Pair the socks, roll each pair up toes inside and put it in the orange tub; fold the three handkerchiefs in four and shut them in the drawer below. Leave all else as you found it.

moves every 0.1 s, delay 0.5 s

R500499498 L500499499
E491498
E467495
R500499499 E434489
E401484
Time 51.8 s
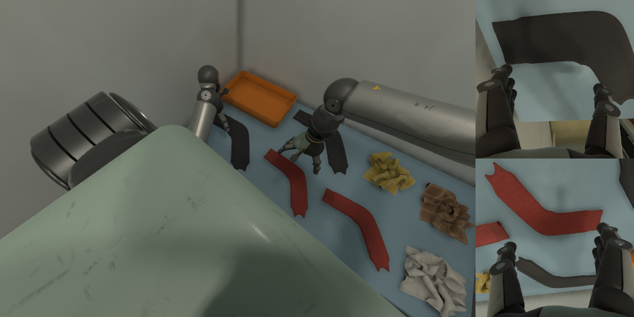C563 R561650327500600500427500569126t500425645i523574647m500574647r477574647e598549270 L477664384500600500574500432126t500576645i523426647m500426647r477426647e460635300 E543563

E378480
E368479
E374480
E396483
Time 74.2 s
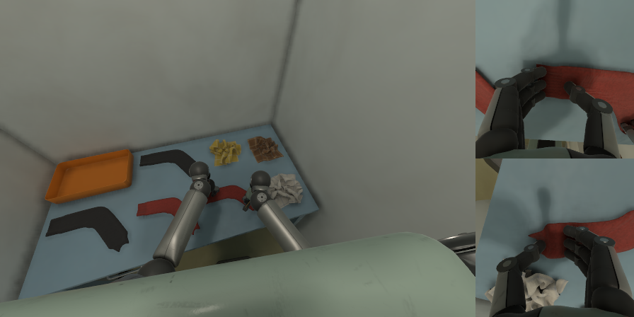C555 R524705329500600500417500556029t500476644i523522646m500522646r477523646e559640250 L466704340500600500595500532029t500524645i523478646m500478646r477478646e450637252 E491554

Rt500514494i500491498m500491498r500491498 Lt500481492i500511497m500511497r500511497
R500501499t500506498 L501502498t500486495
R500501499t500499502i500499501m500497501r500499501 Lt500495499i500505500m500505500r500505500
R500501499t500496504i500502502m500499501r500502502 Lt500502503i500501502m500502501r500501502
R500502499t500494504i500503502m500500501r500503502 L500502499t500505504i500498502m500501501r500498502
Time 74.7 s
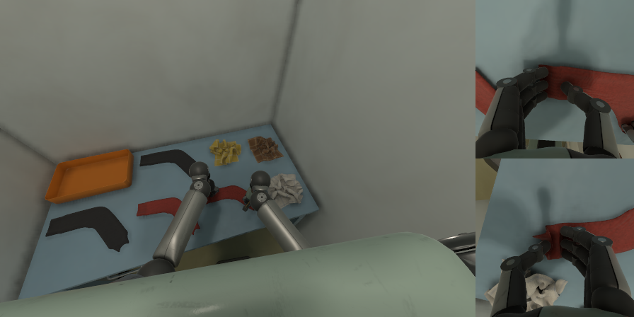C555 R524705329500600500417500556012t500487642i523516645m500516645r477516645e559640250 L465704340500600500595500532017t500517643i523482645m500482645r477482645e450637252 E491554

Rt500494504i500502502 Lt500505504i500498502r500498502
R501503499i500502502m500501502r500502502 Lt500505504i500497502m500500502r500497502
Rt500495503i500502502r500502502 Lt500505503
Rt500494503i500503502m500502502r500503502 Lt500505502i500496502m500498502r500496502
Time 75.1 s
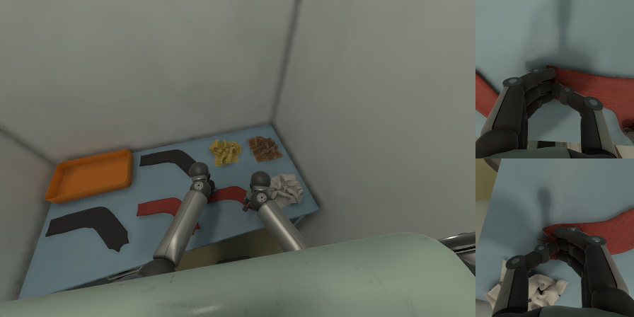C555 R524706329500600500417500556000t500496638i523508643m500512644r477508643e559640250 L465705339500600500595500532000t500503638i523492643m500490644r477492643e450637252 E491554

R500503499t500493502i500505501m500503501r500504501 Lt500506502i500495502m500496502r500495502
Rt500492503i500505501m500504501r500505501 L500503499t500508502i500494502m500494501r500494502
R501503499t500492503i500505501m500505501r500505501 L499502499i500493502m500494502r500493502
R501502499t500492503i500505501r500505501 Lt500508502i500493502m500493502r500493502
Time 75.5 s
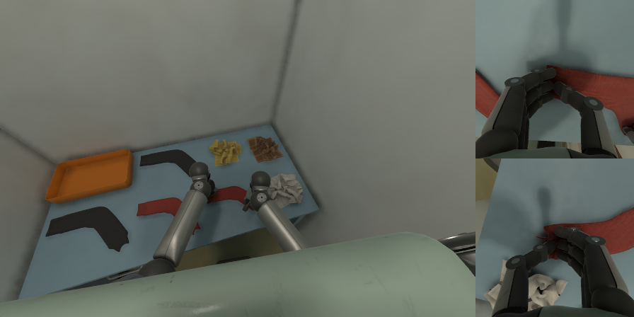C555 R524705329500600500417500556001t500493641i523509645m500511644r477510644e559640250 L466705340500600500595500532000t500507641i523492644m500490644r477492644e451637253 E491554

Rt500495503i500501501m500501501r500501501 Lt500504502i500496502m500496502r500496502
Rt500500501r500499500 Lt500499501i500500501m500499501r500500501
Rt500506498i500496499m500496499r500496499 Lt500494499i500503500m500502500r500503500
R501502498t500512495i500493498m500493498r500493498 Lt500489496i500505499m500504499r500505499
Rt500513494i500492497m500492497r500492497 L500502498t500488495i500506498m500505498r500506498
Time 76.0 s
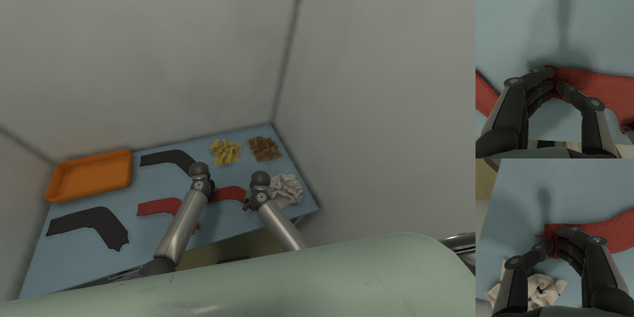C555 R523705330500600500417500556005t500489642i523512645m500512645r477512645e559640250 L466704340500600500595500532004t500512643i523490645m500490645r477490645e450637253 E491554

R500502499t500515493i500491497m500491497r500491497 Lt500488495i500506498m500506498r500507498
Rt500512494 Lt500493497
Rt500510495i500496499 L500502498t500497499i500502500m500504499r500502500
R500502499t500508497i500499500m500492498r500499500 Lt500499500i500500501m500504500r500499501
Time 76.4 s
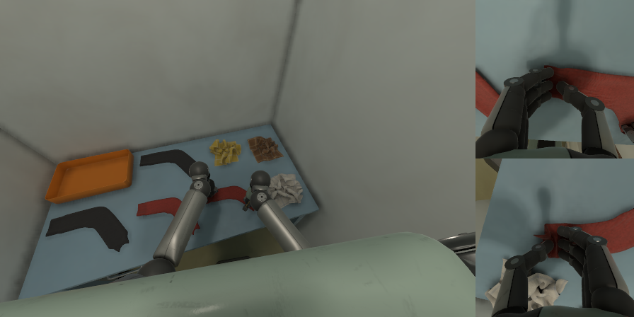C555 R524705330500600500417500556004t500490643i523512646m500512646r477512646e559640250 L465704340500600500595500532003t500511643i523490646m500490645r477489646e450637253 E491554

Rt500505498i500501501m500493498r500501501 Lt500501501i500498501m500503500r500498501
Rt500506498i500500501m500492498r500500501 Lt500499500i500499501m500504500r500499501
Rt500513493i500495499m500488496r500495499 L500503499t500491496i500504499m500508498r500504499
Rt500514492i500494498r500494498 Lt500483490i500509496m500512495r500508496
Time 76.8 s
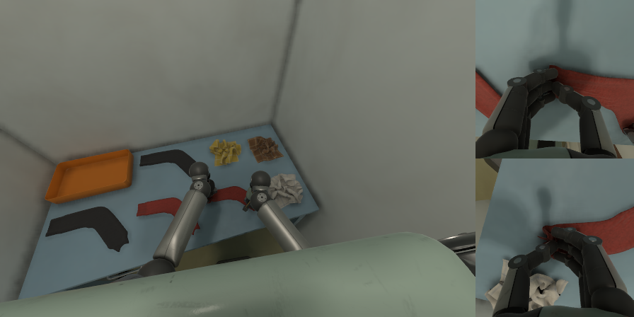C555 R524705329500600500417500556000t500497640i523503643m500511645r477503643e559640250 L465704340500600500595500532000t500503641i523496644m500491645r477496644e450637252 E491554

Rt500515491i500494497m500487495r500494497 Lt500483490m500513495r500508496
R500503499t500514492m500486495r500496498 Lt500484490i500506497r500506497
Rm500485495 L499502498t500485491r500503499
Ri500499500
Ri500499500 Li500501500m500515494
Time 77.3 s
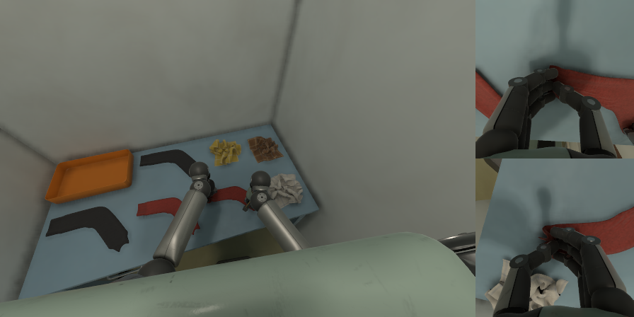C555 R524705329500600500417500556000t500499640i523501643m500510645r477501643e559640250 L465704340500600500595500532000t500504641i523497644m500491646r477497644e450637253 E491554

hold
Rr500499500
hold
Rt500513492 Lr500501500
R499502499 Lm500516494
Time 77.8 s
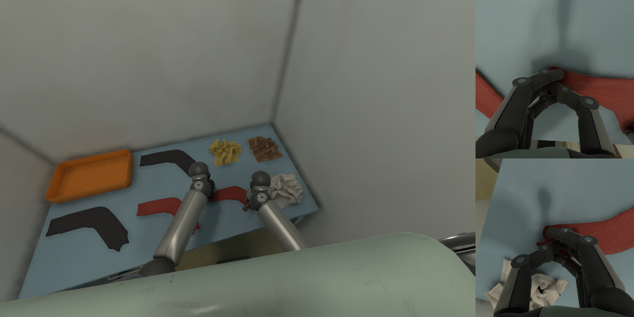C555 R524705329500600500417500556000t500501640i523497641m500511646r477497641e559640250 L465704340500600500595500532000t500500640i523504641m500490646r477504641e450637253 E491554

R499499499 L499499498
R499495499t500513492i500499500m500484494 L499495498
R500490499r500499500 L499491499i500501500
R500486499m500482493 L500486499
R500484499t500512493i500499500r500499500 L500483499t500487492
R500483499 L500483499
R500488499r500499500 L500488499m500518493
Rt500513492i500499500m500481493 L500495499t500487492r500501500
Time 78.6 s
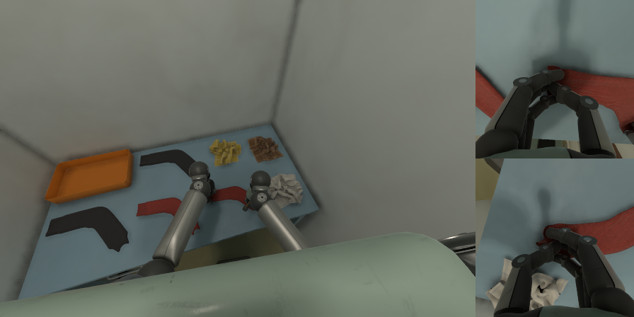C555 R524705329500600500417500556000t500502639i523496641m500512647r477496641e560640250 L465704339500600500595500532000t500499640i523504641m500489647r477505641e450637252 E491554

Rr500499500 L500499500500499500500
R500499499i500499500m500480492 Lt500487492i500501500
Rt500510494i500501501m500482493r500501501 L500499499t500490494i500499501m500517494r500499501
Rt500504498i500504502m500485495r500504502 Lt500496497i500496502m500513495r500496502
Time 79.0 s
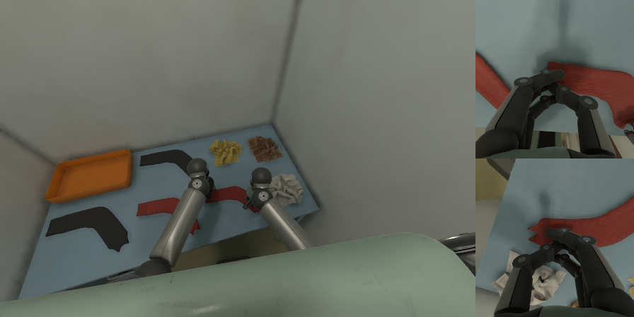C555 R524698329500600500417500556000t500503639i523495641m500512647r477495641e564640252 L465697339500600500595500532000t500499640i523505641m500489647r477505641e448637252 E491554

Rt500498501i500506504m500489497r500506504 Lt500501500i500493504m500510497r500493504
Rt500495501i500508503m500492497r500508503 L500499499t500504501i500492504m500507498r500492504
R499499500500501500500t500485503i500516504m500503499r500516504 L502499499500501500500t500514503i500484504m500496500r500484504
Rt500472503i500523503m500516500r500528503 L503500499500502501500t500526503i500475503m500483500r500475503
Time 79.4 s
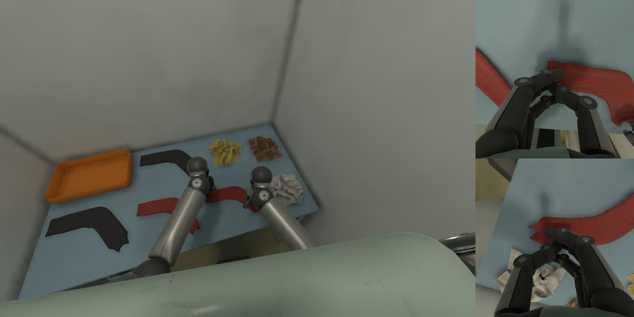C555 R524697329500600500417500556000t500503639i523495641m500513648r477494641e565640252 L466696339500600500594500533000t500498640i523505641m500488647r477506641e447637252 E491554

R498500500501502501500t500469503i500533502m500522500r500531502 L504500499500502501500t500529503i500472502m500477500r500472502
Rt500471501 L503500499t500529501r500480501
R499500500501502501500t500480500m500516499r500515499 L504500499500502500500t500519500i500483500m500484500r500483500
R499500500t500489499i500508499m500509499 L504500499500502501500i500490499m500491499
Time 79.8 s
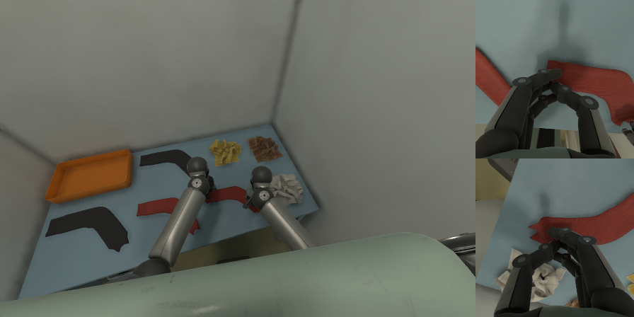C555 R524697329500600500417500556000t500499642i523500644m500511648r477500644e565640252 L466696339500600500594500533000t500502642i523500644m500490647r477500644e447637252 E491554

R498500500500501500500 L503501499500502501500
R499501500500502500500t500498500r500502500 L502501499
R499501500501502501500t500500501m500500499 L503501499500502500500t500500501m500500499
R499501500 L503501499500502501500t500499500
